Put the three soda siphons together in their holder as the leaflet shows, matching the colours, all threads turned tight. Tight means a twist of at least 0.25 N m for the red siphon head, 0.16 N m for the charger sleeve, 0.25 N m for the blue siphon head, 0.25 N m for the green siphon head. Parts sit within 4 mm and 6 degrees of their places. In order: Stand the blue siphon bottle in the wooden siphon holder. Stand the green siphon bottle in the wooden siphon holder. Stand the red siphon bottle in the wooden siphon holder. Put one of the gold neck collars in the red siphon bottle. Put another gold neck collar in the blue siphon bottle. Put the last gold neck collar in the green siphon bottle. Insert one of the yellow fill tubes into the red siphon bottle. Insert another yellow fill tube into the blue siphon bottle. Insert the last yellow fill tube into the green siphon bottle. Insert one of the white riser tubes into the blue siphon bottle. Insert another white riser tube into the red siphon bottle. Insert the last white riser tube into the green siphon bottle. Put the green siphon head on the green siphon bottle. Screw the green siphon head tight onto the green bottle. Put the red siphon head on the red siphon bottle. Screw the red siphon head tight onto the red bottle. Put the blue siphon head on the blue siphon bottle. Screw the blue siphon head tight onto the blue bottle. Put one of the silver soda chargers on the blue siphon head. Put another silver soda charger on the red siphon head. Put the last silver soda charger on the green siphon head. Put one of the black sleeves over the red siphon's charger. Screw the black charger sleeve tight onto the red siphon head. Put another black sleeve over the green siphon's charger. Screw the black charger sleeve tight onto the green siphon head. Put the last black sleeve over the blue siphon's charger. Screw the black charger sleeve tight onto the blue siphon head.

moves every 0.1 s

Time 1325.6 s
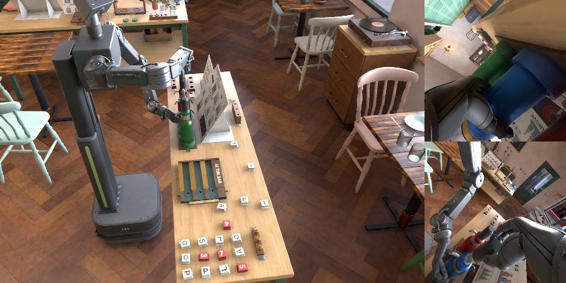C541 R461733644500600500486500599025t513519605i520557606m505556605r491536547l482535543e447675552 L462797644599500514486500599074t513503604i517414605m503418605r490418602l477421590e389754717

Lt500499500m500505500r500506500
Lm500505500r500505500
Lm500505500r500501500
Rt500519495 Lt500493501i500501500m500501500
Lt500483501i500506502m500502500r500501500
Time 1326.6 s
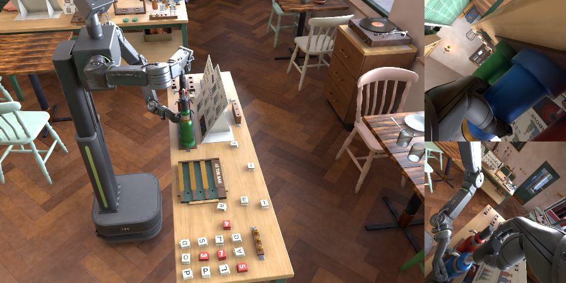C541 R461733644500600500486500599025t512519604i520557606m505557605r491536547l482535543e447675552 L462797644599500514486500599068t513500605i517417606m503422605r489422602l477422591e389754717

Lr500504500
hold
hold
R499501499501500501500
R500502498
R500505498502500501500
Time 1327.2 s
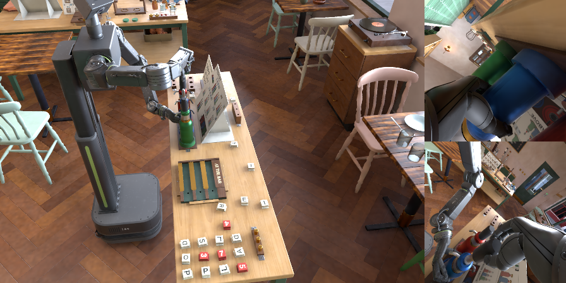C541 R461733644499600501486499599025t512519604i520557606m505557605r491536547l482535543e447676551 L462797644599500514486500599068t513500604i517417606m503422605r489422602l477422591e389754717

R499507499501500501500
R499509500
R499510500
R499515500
R499522500
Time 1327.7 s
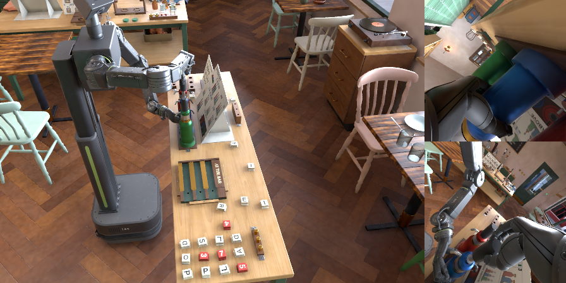C541 R461738644498600501486498599025t512519604i520557606m505557605r491536547l482535543e447679551 L462797644599500514486500599068t513500604i517417606m503422605r489422602l477422591e389754717

R499528500
R499530500
R499527500
R498521500e502507504
R498515500e501504502
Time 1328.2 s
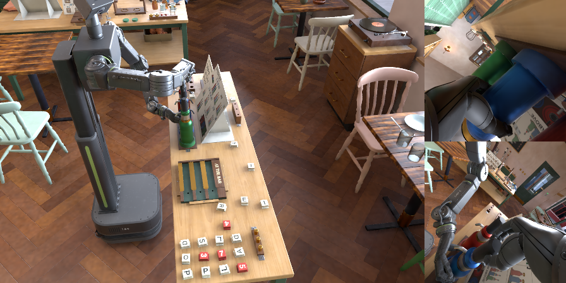C541 R461748644498600502486498599025t512519604i520557606m505557605r491536547l482535543e448684552 L462797644599500514486500599068t513500604i517417606m503422605r489422602l477422591e389754717

R498511500 Le504498500
hold
R499503501
hold
hold
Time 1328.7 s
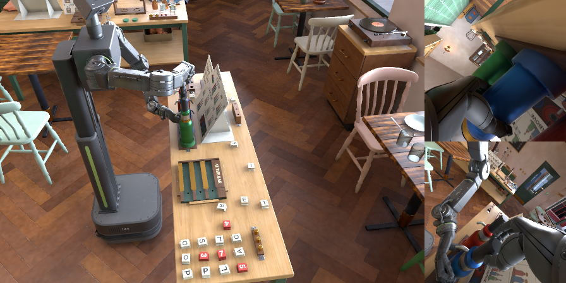C541 R461751644498600501486498599025t512519604i520557606m505557605r491536547l482535543e448685553 L462797644599500514486500599068t512500604i517417606m503422605r489422602l477422591e389754717

Rt501514496m501493497
hold
R499499500500503500500t501516496i499492498m500492497
R499499499500514500500t501517496i499491498
R499499499500528500500t501518496m499491497e497476499
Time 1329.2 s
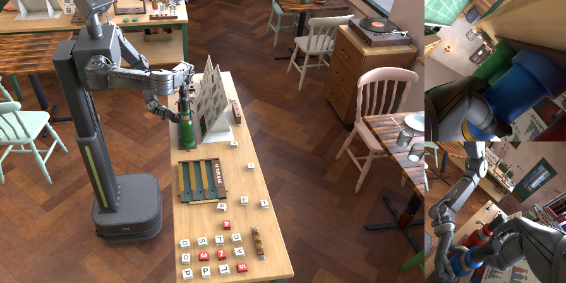C541 R462751644498600501494499600025t511519604i520557606m505557605r491536547l482535543e448684553 L462797644599500514486500599068t512500604i517417606m503422605r489422602l477422591e389754717

R498500499500539500500e497483496
R497500499500545500500e498499495
R497500500501550500500t502520494i498489497m500489496
R499499500502556499500t503522493i498488496m500488495
R500499501502562499500 Li499507501m500508500r501505500l501503501
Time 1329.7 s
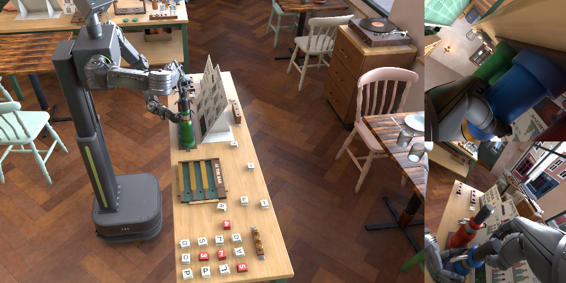C541 R461751643499600501555500584024t511520604i520556605m505557605r491536547l482535543e448683551 L462797643599500514486500599068t512500604i518417606m503422605r489421602l477422590e389753717

R500499501502565499500e510523527
R500499501502564499500t504522493e512502543
R499499501502558498500e512481550
R499499500501547498500t502513497i499494498m500493497e509474548
R498499500500530498500t500501500i500499500m500499500
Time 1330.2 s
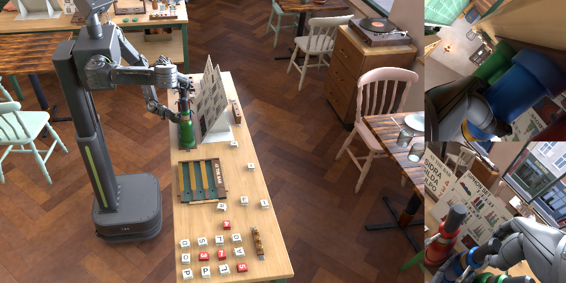C541 R461751644501600504598498522025t511519604i521557605m506557605r491536547l482535543e452684565 L462797644599500514486500599066t513500605i517419606m503422605r490421602l477422590e389753717

R499499499t500499500i500501500m500501500
Rt500499500i500501500m500501500
Rt501499500i500502500m500502500
Rt501498500i500503500m500502500
Rt501493500i499509500m500507500r500500501l500499502
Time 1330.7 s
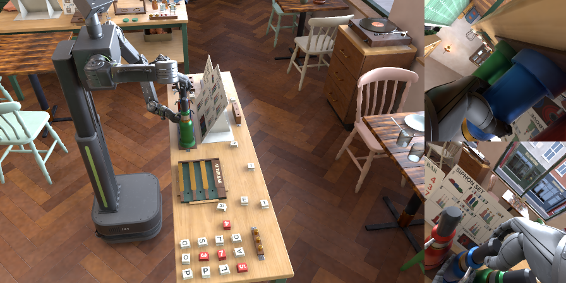C541 R461751644502600503599497513032t511516604i521560606m506561605r491536547l482535543e452681569 L462797644599500514486500599066t513500605i517419606m503422605r490421602l477422590e389753717

Rt501492500i499509500m500508500r500498505l500498505
Rt501495500r500499503l500499503
Rt501498500r500498503
Rr500498503l501500501
Rt501500500
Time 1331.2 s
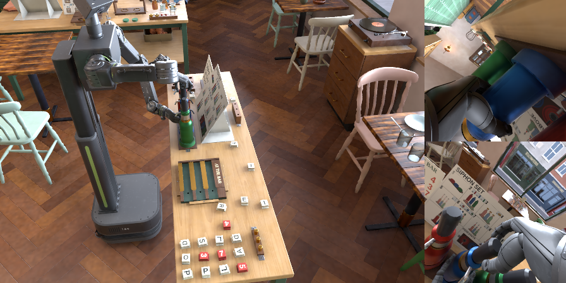C541 R461751644502600503599497513046t512510604i520568606m506568605r492533553l482533547e452681570 L462797644599500514486500599066t513500605i517419606m503422605r490421602l477422590e389753717

R499500500499493502500r500500502e498489498 Li500504501l500503501
R499500499498479506500l500500501e495480489
R500499499495462510500r500500501l500500501e493481477
R501499500492446513500r500500501l500500501
R501499501489436514500l500500501
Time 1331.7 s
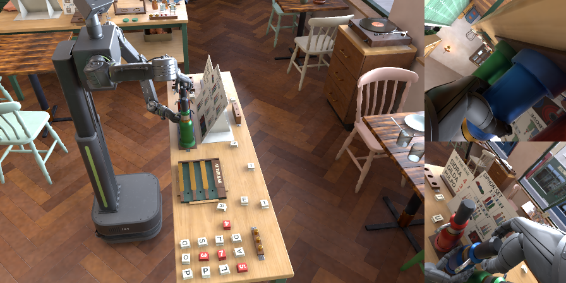C541 R461752643491599494585511552046t512510604i520568606m506568605r492533555l482533548e451676565 L462797644599500514486500599067t513499605i517418606m503422605r490421602l477422591e389754717

R502499502488431513500r500501501l500500501
R502498505486429511500l500500501
R501498506485428508500
R499498507483427504500e506508529
R496499505482427501500l501500501e506509535
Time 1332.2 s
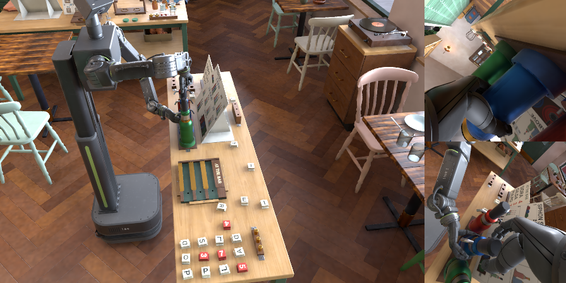C541 R462751643500593464506536593046t512510604i520568606m506568605r492534556l482533550e451674568 L462797644599500514486500599067t513499605i517418606m503422605r490421602l477422591e389754717

R495500503484427498500e505509533
R494499502489427497500e504511525
R494500500494427498500e502507516
R496499498498427499500e501505510
R496500497499427500500e501507506
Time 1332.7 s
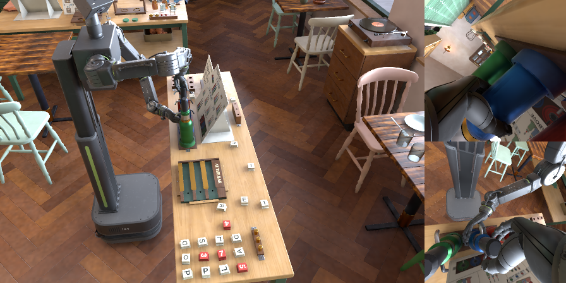C541 R461751644538588473429547552046t512510604i520568606m506568605r492534556l482533550e452677577 L462797644599500514486500599067t513499605i517418606m503422605r490421602l477422591e389753717

R497500496499427500500e500500506
R497500496499428500500e499495506
R498499496499428499500e499494504
R498499497500428500500e498489505
R499499496500428500500e498489503 Lt502476499r499506501l500502501
